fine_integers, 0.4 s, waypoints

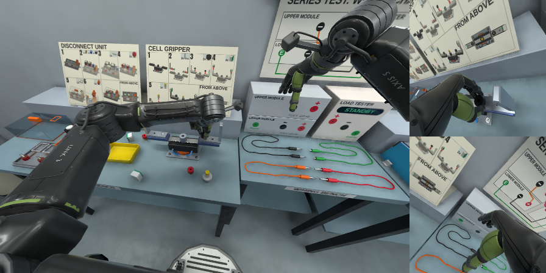R 554 -200 303, 0 0 -100, 100 0 0, 96, tips 15 -12 123, 21 106 124, 4 106 125, -13 107 122, -28 104 102. L 531 78 124, 1 0 -100, -85 -53 -1, 18, tips 15 -30 124, 24 -62 125, 6 -64 125, -10 -43 56, -22 -42 51. Base. Camera 104 11 529, 71 11 -70, 15 -99 0
55447,-20033,30252,-22191,-22207,13,9600,1495,-1194,12309,2112,10563,12424,395,10617,12531,-1255,10667,12163,-2815,10435,10223,53056,7802,12435,-27422,15242,-204,1813,1458,-2968,12428,2412,-6205,12546,594,-6357,12505,-1008,-4261,5588,-2177,-4187,5074,0,0,0

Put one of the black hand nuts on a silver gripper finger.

55452,-19970,30257,-22191,-22205,21,9600,1493,-1193,12310,2112,10562,12425,393,10616,12531,-1256,10666,12164,-2816,10434,10224,52956,7862,12117,-20285,23985,-140,634,1479,-3045,12435,2412,-6110,12547,597,-6249,12505,-1046,-4213,5568,-2135,-4186,5062,6,5,0
